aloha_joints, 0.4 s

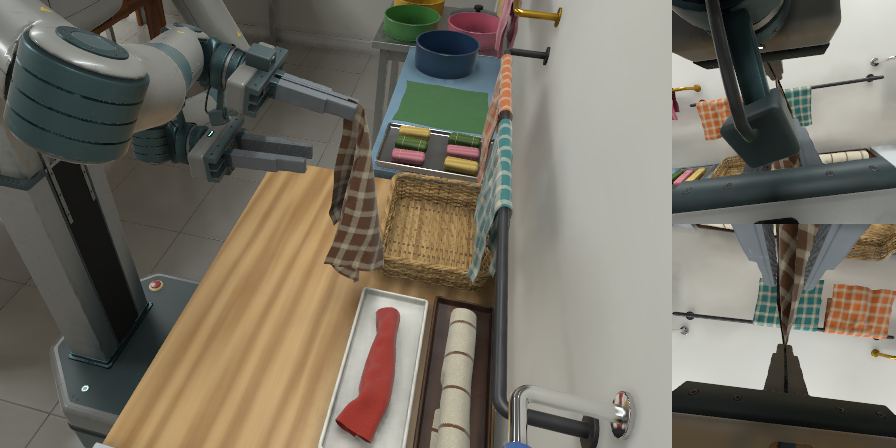R joints 84 33 -116 137 -9 -105 -69, 626 -134 1237, 98 0 -19, 0 100 4, 2. L joints 35 -2 -89 101 -58 -98 78, 554 -139 1139, 100 3 3, 3 -100 0, 30. Torso joints 928. Base. Camera 766 -798 1616, -17 73 -67, 97 25 3
[0.603, -0.041, -1.550, 1.759, -1.019, -1.707, 1.364, 0.23, 1.467, 0.571, -2.016, 2.388, -0.165, -1.825, -1.203, 0.01, 0.928, 0.000, 0.000, 0.000]

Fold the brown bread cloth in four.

[0.594, -0.048, -1.515, 1.723, -1.010, -1.723, 1.376, 0.23, 1.456, 0.501, -1.961, 2.335, -0.098, -1.899, -1.204, 0.00, 0.928, 0.000, 0.000, 0.000]
